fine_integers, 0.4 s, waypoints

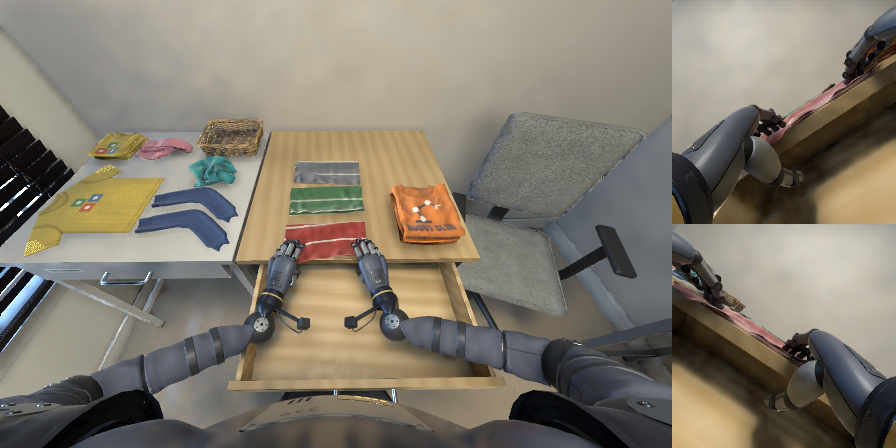R 481 -64 779, 73 24 -64, 63 14 77, 76, tips 15 2 124, 21 92 125, 3 93 126, -13 93 121, -27 93 108. L 477 113 778, 74 -22 -64, -63 12 -77, 76, tips 15 -2 124, 21 -93 125, 4 -93 125, -12 -93 122, -28 -94 107. Base. Head 0 52. Camera 125 0 1406, 61 0 -79, 0 -100 0
48093,-6378,77855,15130,19670,9621,7631,1496,157,12418,2088,9242,12535,348,9333,12575,-1254,9270,12138,-2743,9330,10772,47727,11281,77760,-15434,19318,-9518,7641,1492,-171,12425,2138,-9290,12543,384,-9333,12545,-1220,-9283,12170,-2777,-9413,10741,0,0,0,9,9085

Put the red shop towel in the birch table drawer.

46327,-6442,77702,15159,19696,9596,7409,1497,151,12416,2086,9179,12454,448,9034,12474,-1253,9199,12144,-2756,9329,10798,46010,11273,77462,-15472,19388,-9457,7276,1503,-159,12424,2172,-9035,12569,374,-8873,12550,-1222,-9249,12173,-2774,-9410,10761,-6,-1,-1,-9,9080
